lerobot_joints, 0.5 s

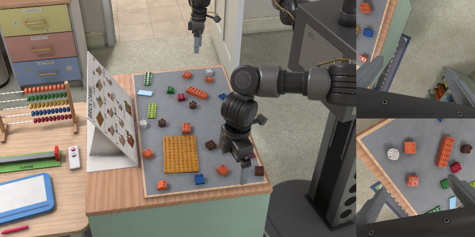R joints 20 99 -27 110 -68 18 137, 354 -552 962, 13 26 -96, 44 85 29, 110. L joints 127 26 -127 89 -72 33 148, 571 272 1095, 0 0 -100, 0 100 0, 110. Torso joints 732. Base. Camera 1001 1051 2035, -24 -72 -65, -94 34 -2
{"right_j1.pos": 20.0, "right_j2.pos": 99.3, "right_j3.pos": -27.0, "right_j4.pos": 110.0, "right_j5.pos": -68.5, "right_j6.pos": 18.0, "right_j7.pos": 136.8, "right_grip.pos": 100, "left_j1.pos": 126.5, "left_j2.pos": 25.8, "left_j3.pos": -126.5, "left_j4.pos": 89.0, "left_j5.pos": -71.9, "left_j6.pos": 32.8, "left_j7.pos": 147.9, "left_grip.pos": 100, "t1.pos": 732.2, "forward.pos": 0.0, "left.pos": 0.0, "turn_left.pos": 0.0}

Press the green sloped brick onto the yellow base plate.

{"right_j1.pos": 37.5, "right_j2.pos": 86.5, "right_j3.pos": -44.8, "right_j4.pos": 104.5, "right_j5.pos": -69.2, "right_j6.pos": 16.1, "right_j7.pos": 138.5, "right_grip.pos": 100, "left_j1.pos": 126.3, "left_j2.pos": 25.8, "left_j3.pos": -126.6, "left_j4.pos": 89.1, "left_j5.pos": -71.8, "left_j6.pos": 32.5, "left_j7.pos": 148.1, "left_grip.pos": 100, "t1.pos": 734.1, "forward.pos": 0.0, "left.pos": 0.0, "turn_left.pos": 0.0}
